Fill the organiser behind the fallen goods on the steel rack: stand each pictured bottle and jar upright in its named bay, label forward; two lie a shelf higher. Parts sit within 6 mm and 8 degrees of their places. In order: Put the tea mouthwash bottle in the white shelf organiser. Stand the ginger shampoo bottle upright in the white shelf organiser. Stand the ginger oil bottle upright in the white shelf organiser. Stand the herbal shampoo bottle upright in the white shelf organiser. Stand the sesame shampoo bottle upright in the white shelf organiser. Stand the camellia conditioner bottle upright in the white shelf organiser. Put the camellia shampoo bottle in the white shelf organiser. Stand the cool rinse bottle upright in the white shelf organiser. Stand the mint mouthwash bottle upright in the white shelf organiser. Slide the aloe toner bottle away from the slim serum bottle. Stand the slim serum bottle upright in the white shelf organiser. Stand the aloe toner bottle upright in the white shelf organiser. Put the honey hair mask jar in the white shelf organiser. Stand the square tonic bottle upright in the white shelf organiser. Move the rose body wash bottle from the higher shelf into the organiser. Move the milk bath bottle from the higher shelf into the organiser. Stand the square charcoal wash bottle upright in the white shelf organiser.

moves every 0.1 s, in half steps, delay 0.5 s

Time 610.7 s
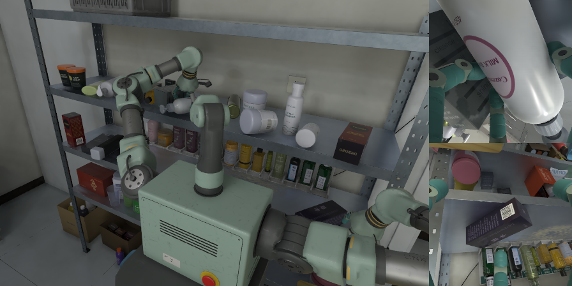C527 R618659402491592537427468561118t500433647i558533647m442534647e633593310 L472593537485588544555545430054t500558646i516484643m482484644e427569474

L493496417499574497500e442550489
L498510421497574501500t500462493i502523494m498523495
L501522425497574503500
L502538427496574505500
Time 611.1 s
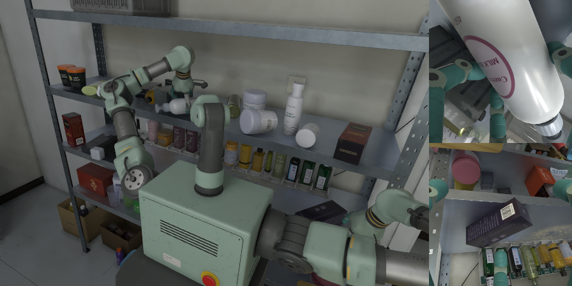C527 R617659402491592537427468561118t500433647i558533647m442534647e633593310 L471591526501588548531546417054t500558646i516484643m481484644e415573471

L503554430496574505500
L505566431495574507500
L504576432494574508500
L506584433493574512500
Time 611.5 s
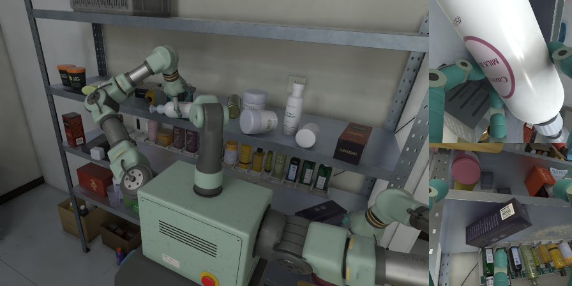C527 R617659402491592537427468561118t500433647i558533647m442534647e633593311 L471592514520588544496545411054t500558646i516484643m481484644e406580469

L507590436493574512500
L509592437493574512500
L507594436493574512500
L505594437493574512500
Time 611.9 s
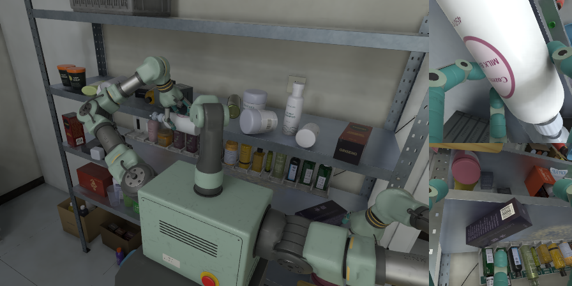C527 R617659402491592537427468561118t500433647i558533647m442534647e633593311 L472603501534589529455543422055t500558646i516484643m481484644e399590467

L502592438493574512500
L499590439494574510500
L496588438492574510500
L491588438490574509500
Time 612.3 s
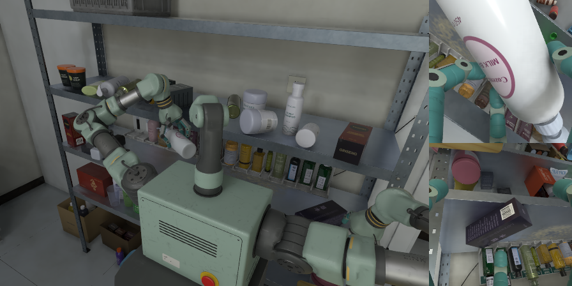C527 R617659402491592537427468561118t500433647i558533647m442534647e633593311 L474620490536593509421536450055t500558646i516484643m481484644e395599466

L486584436489574506500m497523495
L482582434490574504500
L477580432490574502500
L475576431489570500500
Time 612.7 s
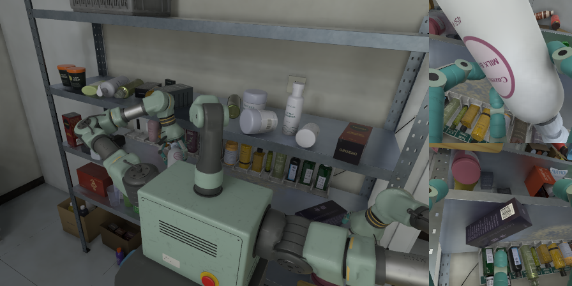C527 R617659402491592537427468561118t500433647i558533647m442534647e633593311 L474638478529595490405528489055t500558646i516484643m481484644e394606466

L474568433489564500500
L479550446492548499500
L487530464494532498500
L492512482
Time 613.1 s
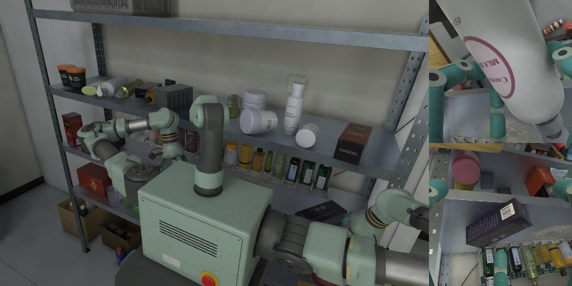C527 R617659402491592537427468561118t500433647i558533647m442534647e633593311 L472654467517595474409526532055t500558646i516484643m481484644e394612467

hold
hold
L501494498501500503500
hold
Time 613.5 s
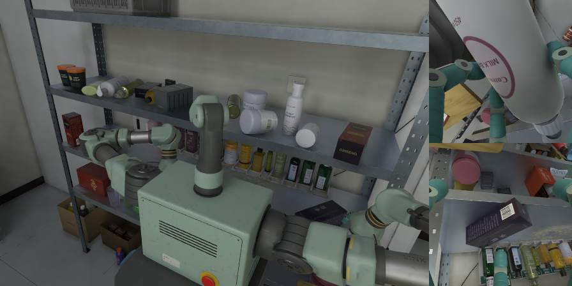C527 R617659402491592537427468561118t500433647i558533647m442534647e633593311 L467667455506593463427529562055t500558646i516484643m481484644e394618467

hold
hold
hold
hold
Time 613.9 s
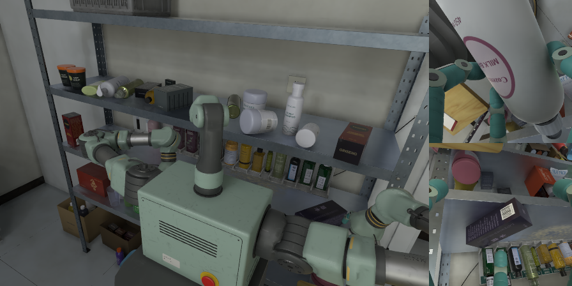C527 R617659402491592537427468561118t500433647i558533647m442534647e633593311 L467668454506593462429530564055t500558646i516484643m481484644e394619467

L498496499
L500496500
hold
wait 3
B500503500
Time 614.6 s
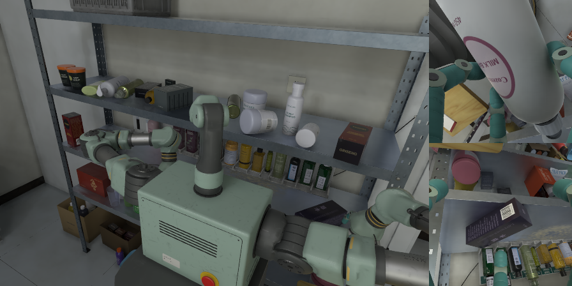C527 R617659402491592537427468561118t500433647i558533647m442534647e633593311 L467668454505593463429529564055t500558646i516484643m481484644e394619467

B501508500
B501514500
B502520500
B502526500
B503531500
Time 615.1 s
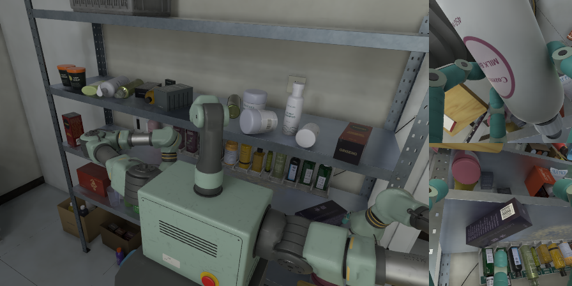C527 R617659402491592537427468561118t500433647i558533647m442534647e633593311 L467668454505593463429529564055t500558646i516484643m481484644e395619468

B503536499
B504541499
L498496499 B504546500
B505550500
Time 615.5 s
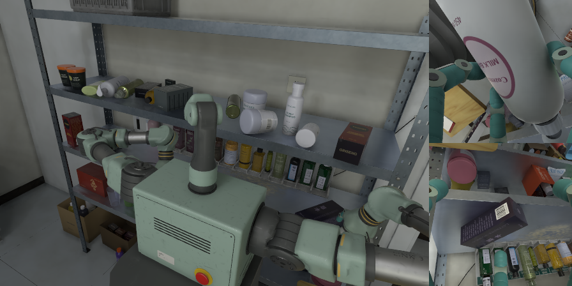C527 R612659405491592537427468561118t500433647i558533647m442534647e628593314 L462668458505593463429529564055t500558646i516484643m481484644e390619470

B505553499
B505557499
B505561500
B506563500
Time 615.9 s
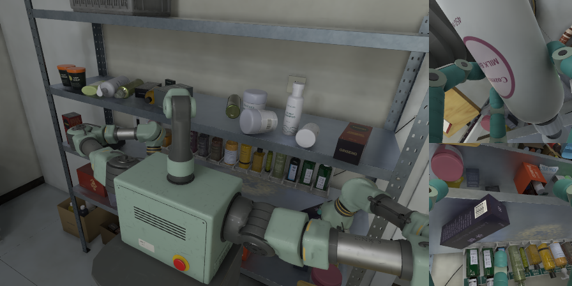C527 R598659413491592537427468561118t500433647i558533647m442534647e615593321 L448668466505593463429529564055t500558646i516484643m481484644e377619479

B506565500
B506567499
B507568499
B507569499
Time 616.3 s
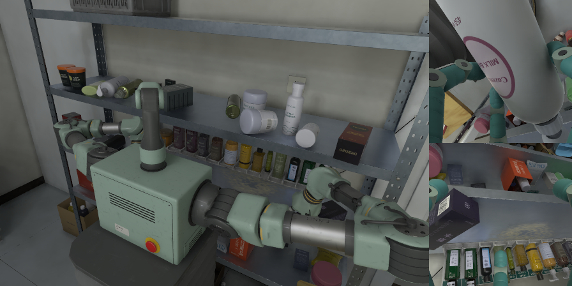C527 R575659428491592537427468561118t500433647i558533647m442534647e589593337 L425668481505593463429529564055t500558646i516484643m481484644e352619495

B506569500
B506569500
B506568499
B506567499
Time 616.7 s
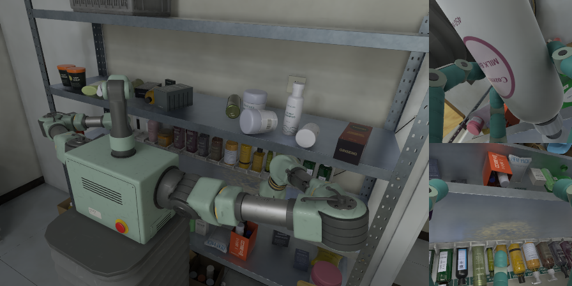C527 R553659441491592537428468561118t500433647i558533647m442534647e571593348 L403668495505593463429529564055t500558646i516484643m481484644e334619506

B506565500
B506563500
B506560499
B505557499
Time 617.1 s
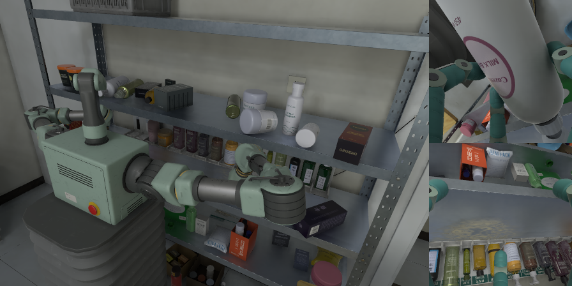C527 R528659457491592537428468561118t500433647i558533647m442534647e546593364 L377668511505593463429529564055t500558646i516484643m481484644e308619522

B505553500
B505549500
B504545500
B503541499
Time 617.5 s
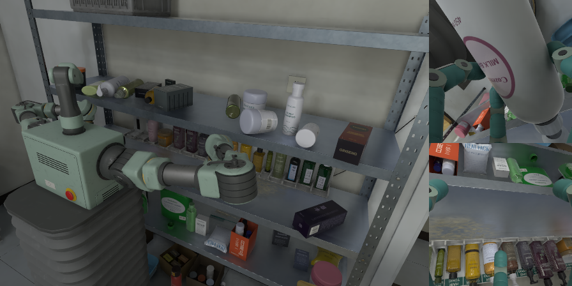C527 R504659472491592537428468561118t500433647i558533647m442534647e521593379 L353668526505593463429530564055t500558646i516484643m481484644e284619538

B503535499
B503530500
B502525500
B502519500
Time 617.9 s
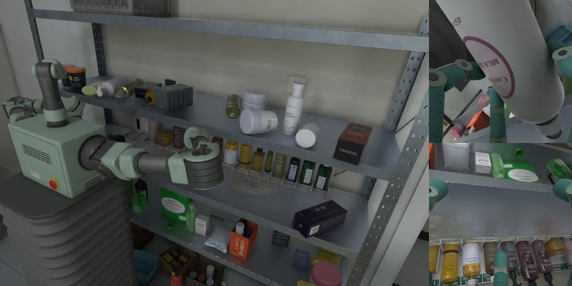C527 R484659484491592537428468561118t500433647i558533647m442534647e501593392 L334668538505593463429530564055t500558646i516484643m481484644e265619551

B502513500
B501508500
hold
hold
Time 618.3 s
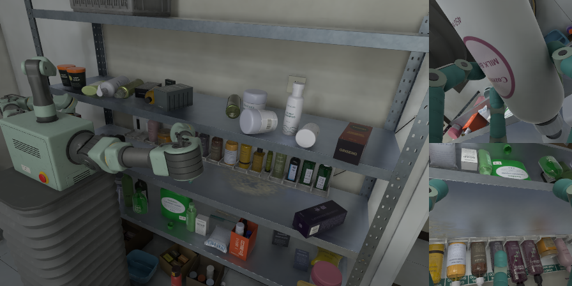C527 R472659492491592537428468561118t500433647i558533647m442534647e488593400 L322668546505593463429530564055t500558646i516484643m481484644e251619559

hold
hold
hold
hold
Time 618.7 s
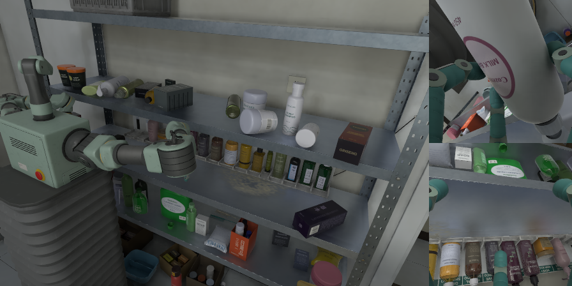C527 R468659495491592537428468562118t500433647i558533647m442534647e482593403 L318668549505593463430530564055t500558646i516484643m481484644e246619563

L506498507502500494500
L518498514505502489500
L543502527509504473500
L566506539511504459500
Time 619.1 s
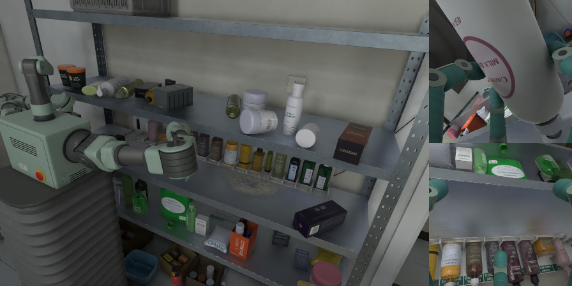C527 R468659494491592537428468562118t500433647i558533647m442534647e482593403 L318668548505593463429529565055t500558646i516484643m481484644e246619563

L588510548514504445500
L601510549517504438500
L608506547520504432500
L610504548521502433500
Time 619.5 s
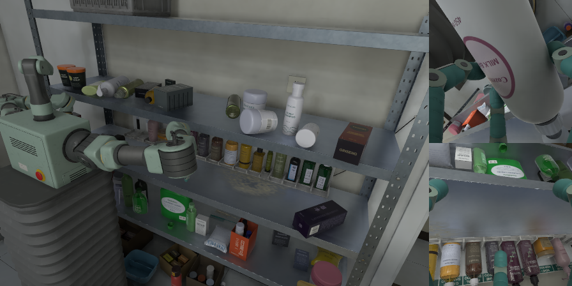C527 R468659495491592537428468562118t500433647i558533647m442534647e482593403 L320668551509593464431532565055t500558646i516484643m481484644e246619562

L606500553523500436500
L600496561523500440500
L590490575525498445500
L580486588526496452500
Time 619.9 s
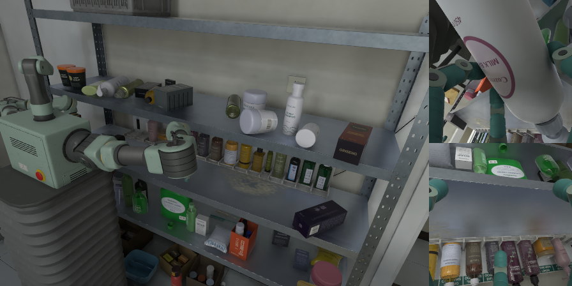C527 R468659494491592537428468562118t500433647i558533647m442534647e482593403 L337671559538588471447547570055t500558646i516484643m481484644e246624562

L567484599530494460500
L556480606531492467500
L546478613531492472500
L539476614532490474500e544532519
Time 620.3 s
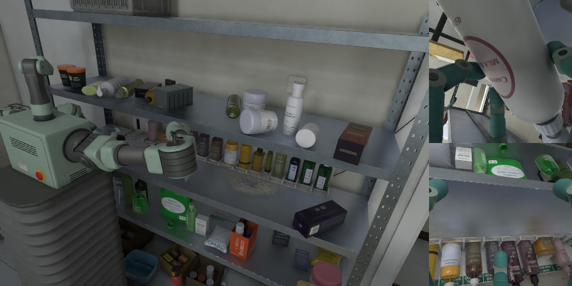C527 R468659494491592537428468562118t500433647i558533647m442534647e482593403 L357671569569570480468554578055t500558646i516484643m481484644e248633562

L534476616532490476500
L529476618533488477500
L525478621534488480500
L521482621534486482500
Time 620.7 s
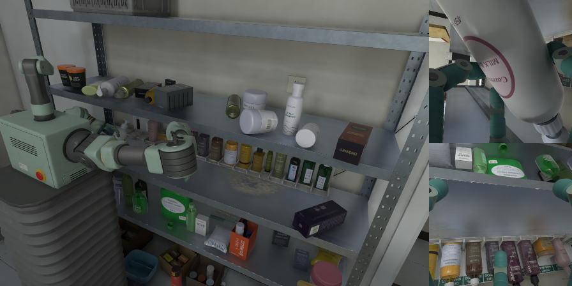C527 R468659495491592537428468562118t500433647i558533647m442534647e482593403 L371669590585552495478545587055t500558646i516485643m481484644e256644565

L514486623533484483500
L507494622535482484500
L504504621534480486500
L503516616533480488500
